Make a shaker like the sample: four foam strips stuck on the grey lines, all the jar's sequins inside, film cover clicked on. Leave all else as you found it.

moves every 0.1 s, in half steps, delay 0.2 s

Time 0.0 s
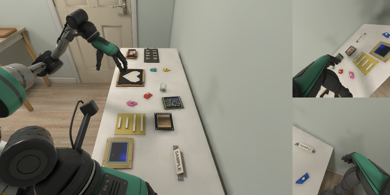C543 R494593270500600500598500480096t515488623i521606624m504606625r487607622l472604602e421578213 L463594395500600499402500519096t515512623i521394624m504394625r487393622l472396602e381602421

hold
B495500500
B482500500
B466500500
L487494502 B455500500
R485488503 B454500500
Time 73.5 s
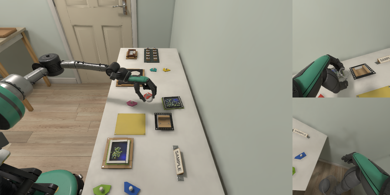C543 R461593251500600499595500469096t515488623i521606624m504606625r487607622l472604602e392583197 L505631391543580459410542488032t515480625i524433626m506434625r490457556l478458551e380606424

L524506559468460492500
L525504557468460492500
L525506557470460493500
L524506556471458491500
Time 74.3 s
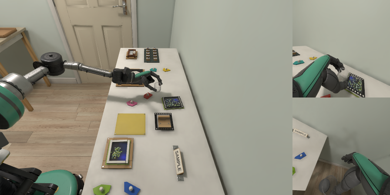C543 R461592251500600499595500469096t515488623i521606624m504606625r487607622l472604602e392582197 L518634418577553466445530422032t515480625i524433626m506434625r490457556l478458551e383605423

L512540527486478492500
L507542513491488495500
L504538502
L501530498
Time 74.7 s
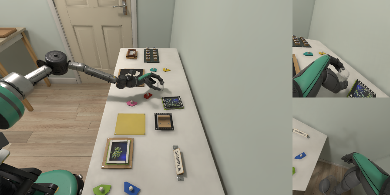C543 R461593251500600499595500469096t515488623i521606624m504606625r487607622l472604602e392582197 L522640426586545476463522410032t515480625i524433626m506434625r490457556l478458551e391602420

L500522500
L498514504
hold
hold
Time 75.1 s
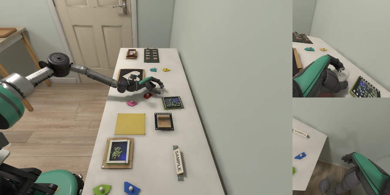C543 R461593251500600499595500469096t515488623i521606624m504606625r487607622l472604602e392582197 L522646426587544476464521409032t515480625i524433626m506434625r490457556l478458551e393604419

Li500507498m499506498
Lt501493499i500503499m500503499
Lt500501500i499500500m501500500
Li499499500m500499500
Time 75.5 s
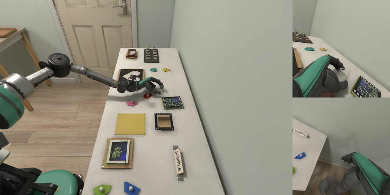C543 R461593251500600499595500469096t515488623i521606624m504606625r487607622l472604602e392582197 L522647426587544476464521409032t515480625i524433625m506434625r490457556l478458551e393605419

Lt500501500i500498500m500498500
Lt500502500i500498500m500498500
Lt500503500i500497500m500497500
Lt500507500i500490500m500489500r500500503l500500502
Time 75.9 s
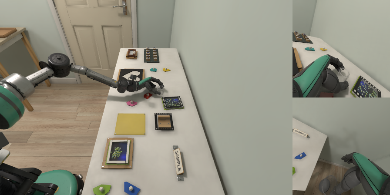C543 R461593251500600499595500470096t515488623i521606624m504606625r487607622l472604602e392582197 L522647426587544476464521409036t515482625i524431626m506432625r490457556l478458551e393605419

Lt500507500i500488500m500487500r500502506l501502505
Lt500504500r500501504l500501503
Lt500501500r500503504l501502505
Lt500499500r500502504
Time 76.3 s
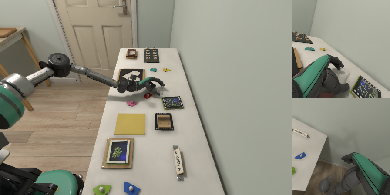C543 R461593251500600499595500469096t515488623i521606624m504606625r487607622l472604602e392582197 L522647426587544476464521409051t515488625i524422626m507422625r490458559l478459553e393605419

hold
L497496501l500500502
L493494501r500499502
L486486504
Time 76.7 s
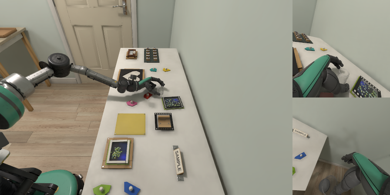C543 R461593251500600499595500469096t515488623i521606624m504606625r487607622l472604602e392582197 L522647426587544476464521409056t515489625i524418626m507418625r490460565l479461558e393605419

L479476505
L471466507
L468458505499502502500
L471456495501506507500
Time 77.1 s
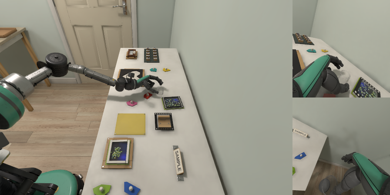C543 R461593251500600499595500470096t515488623i521606624m504606625r487607622l472604602e392582197 L519643427587544477465521409056t515489625i524418626m507418625r490460566l478461560e389605421

L478458479504514514500
L492468457509522521500
L505480437512530527500
L515488419516536534500
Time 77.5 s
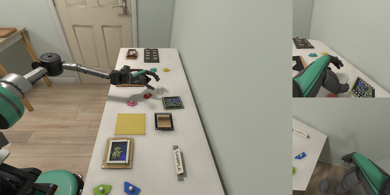C543 R461593251500600499595500469096t515488623i521606624m504606625r487607622l472604602e392582197 L513635425582550472457520412056t515489625i524418626m507418625r490460566l478461560e381606424

L519492412519538536500
L522492407522540535500
L522496407525540534500
L522496407528540532500
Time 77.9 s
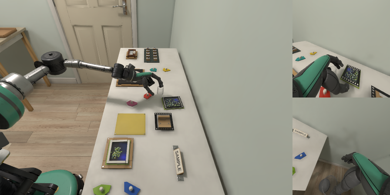C543 R461593251500600499595500469096t515488623i521606624m504606625r487607622l472604602e392582197 L515633410562568462436516425056t515489625i524418626m507418625r490460566l478461560e386603422

L522496407530540528500
L521496409533540527500
L520500410535538524500
L518508418537538520500
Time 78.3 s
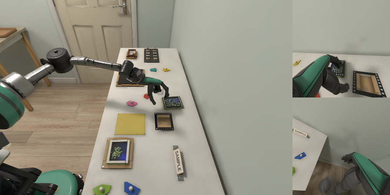C543 R461593251500600499595500469096t515488623i521606624m504606625r487607622l472604602e392582197 L520633388529589464412510453056t515489625i524418626m507418625r490460566l478461560e399595415

L515518431538538519500
L514526446535536515500
L509528459531532510500
L506526473524524506500
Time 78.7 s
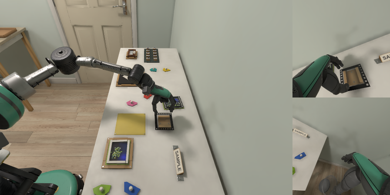C543 R461593251500600499595500469096t515488623i521606624m504606625r487607622l472604602e392582197 L523636372507598484402504481056t515489625i524418626m507418625r490460566l478461560e413589403

L502516483516516504500
L500510491510510503500
hold
hold
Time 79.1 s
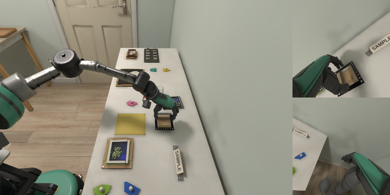C543 R461593251500600499595500470096t515488623i521606624m504606625r487607622l472604602e392582197 L524641367501600499400501498056t515489625i524418626m507418625r490460566l478461560e419588396

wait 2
Lt500503500i499496500m499506498
Lt500510501i497488501m498522488
Lt500518500i494483500m499534470
Lt500519498i494482498m501530458
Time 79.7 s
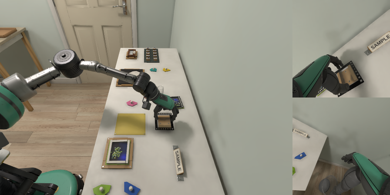C543 R461593251500600499595500469096t515488623i521606624m504606625r487607622l472604602e392582197 L524641367500600500400500499056t515489625i523417626m506419625r490460566l478461560e419588395

Lt500513497i495489497m501516467
Lm501505483
Lm500502493
Lt500501500m500500495
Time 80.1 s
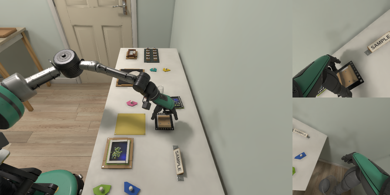C543 R461593251500600499595500469096t515488623i521606624m504606625r487607622l472604602e392582197 L524641367500600500400500499067t515508624i517397625m506455588r490460566l478461560e419588395

hold
hold
hold
hold
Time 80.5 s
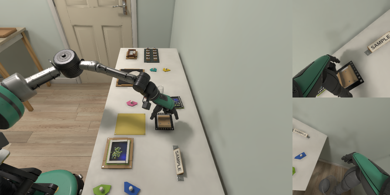C543 R461593251500600499595500469096t515488623i521606624m504606625r487607622l472604602e392582197 L524641367500600500400500499071t515512623i516394624m506457575r490460566l478461560e419588395

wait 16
L499504502
L498510504
L498514504500498500500
L498516504
L498518504
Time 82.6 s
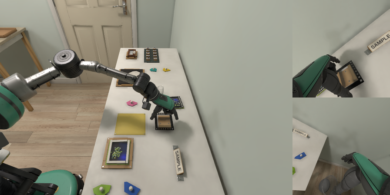C543 R461593251500600499595500469096t515488623i521606624m504606625r487607622l472604602e392582197 L523642368500600500400500499071t515512623i516394624m506457574r490460566l478461560e419588396

L499516502
L500512500
L498508499
L498504499
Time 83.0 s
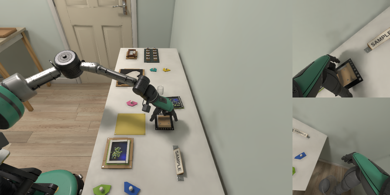C543 R461593251500600499595500469096t515488623i521606624m504606625r487607622l472604602e392582197 L523646368500600500400500498071t515512623i516394624m506457574r490460566l478461560e419589396

hold
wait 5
Lt500491502i499511502
Lt500486502i499516502
Lt500485501i500509501
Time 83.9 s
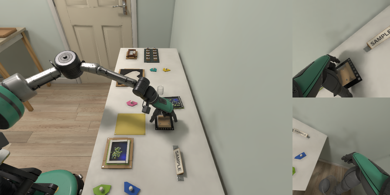C543 R461593251500600499595500469096t515488623i521606624m504606625r487607622l472604602e392582197 L523647368500600500400500498071t515512623i516394624m506457574r490460566l478461560e419590396

Lt500494500
Lt500501500i500503501m500500499r500500499l501500499
Li500504501m500500498r500500498
Li500504501m500500498l500500498
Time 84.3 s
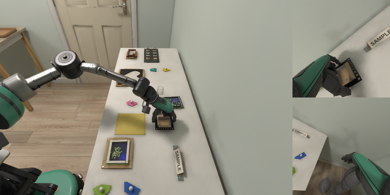C543 R461593251500600499595500469096t515488623i521606624m504606625r487607622l472604602e392582197 L523647368500600500400500498056t515501624i515403625m506457574r490460566l478461560e419590396

Lt500496500i500504500m500500498r500500498
Lt500495501
Lt500496501
hold
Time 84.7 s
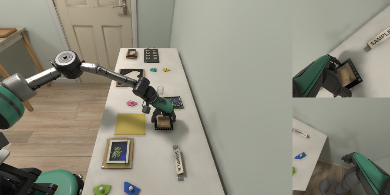C543 R461593251500600499595500469096t515488623i521606624m504606625r487607622l472604602e392582197 L523647368500600500400500498058t515504624i515406626m506457572r490460564l478460558e419590396

L500498500
L500492500m500500499
L493484496
L483472489
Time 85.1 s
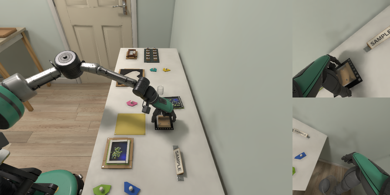C543 R461593251500600499595500469096t515488623i521606624m504606625r487607622l472604602e392582197 L523647368500600500400500498057t515504625i515406625m506457571r490460563l478461557e419590396

L469468478
L451468464
L437478454
L426488443e470494529
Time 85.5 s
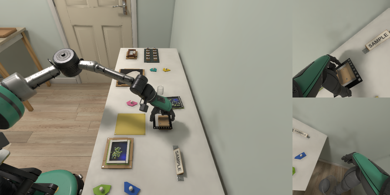C543 R461593251500600499595500470096t515488623i521606624m504606625r487607622l472604602e392582197 L520643366501600500400501498057t515504625i515406625m506457571r490460563l478461557e417587398

L422496439e475498525
L420500438e480500519
L419500439
L417502439
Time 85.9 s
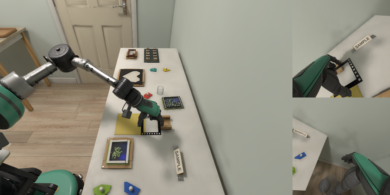C543 R461593251500600499595500469096t515488623i521606624m504606625r487607622l472604602e392582197 L506640354501600500400501498057t515504625i515406625m506457571r490460563l478461557e411586403

L420498438
L421502440
L430506445
L444512457
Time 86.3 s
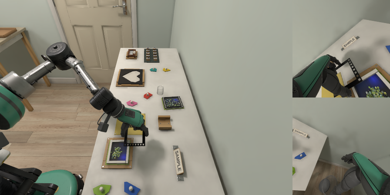C543 R461592251500600499595500469096t515488623i521606624m504606625r487607622l472604602e392582197 L489640341501600500400501498057t515504625i515406625m506457571r490460563l478461557e408584406

L460516469
L474522481
L484522487
L490516492
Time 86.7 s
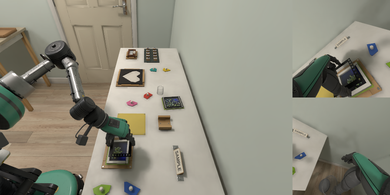C543 R461593251500600499595500470096t515488623i521606624m504606625r487607622l472604602e392582197 L478641332501600500400501498057t515504625i515406625m506457571r490460563l478461557e409583405

L493510496
hold
L500500500
hold
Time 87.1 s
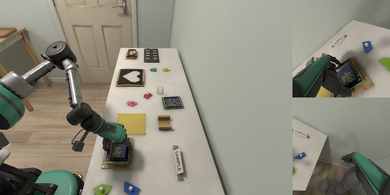C543 R461593251500600499595500470096t515488623i521606624m504606625r487607622l472604602e392582197 L474645330500600500400500498057t515504625i515406625m506457571r490460563l478461557e410583404

hold
L500500500
L500504500
L501508498
L500510500
L500508500
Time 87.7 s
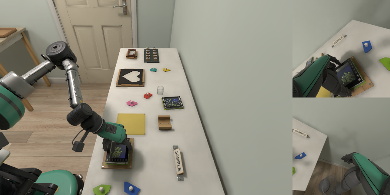C543 R461593251500600499595500469096t515488623i521606624m504606625r487607622l472604602e392582197 L474646330500600500400500498057t515504625i515406625m506457571r490460563l478461557e410583404

L498508499
L498508499
L500510500
L500508500e503512504
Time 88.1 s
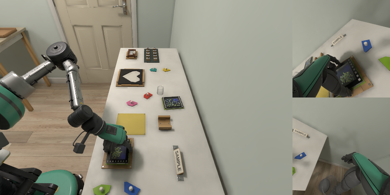C543 R461593251500600499595500469096t515488623i521606624m504606625r487607622l472604602e392582197 L475648329500600500400500498057t515504625i515406625m506457571r490460563l478461557e410584404

L500498500e500500500
L499498502
hold
hold
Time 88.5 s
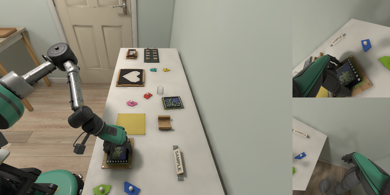C543 R461592251500600499595500470096t515488623i521606624m504606625r487607622l472604602e392582197 L475649329500600500400500498057t515504625i515406625m506457571r490460563l478461557e411584404

hold
hold
hold
hold
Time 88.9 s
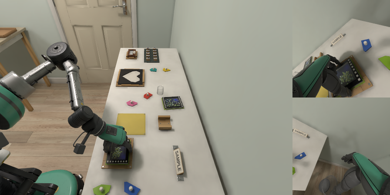C543 R461592251500600499595500469096t515488623i521606624m504606625r487607622l472604602e392582197 L474649329500600500400500498057t515504625i515406625m506457571r490460563l478461557e410584404

hold
hold
hold
Lt500497500
